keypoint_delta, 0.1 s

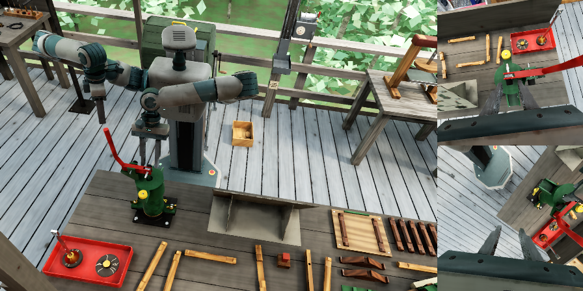R -401 773 872, -9 100 -3, 37 0 -93, 50. L -199 880 732, -5 94 -35, -99 0 13, 42. Base. Camera 1206, 6 72 69, 100 -8 0

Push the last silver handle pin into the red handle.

R500500500 L505482527 B500500500
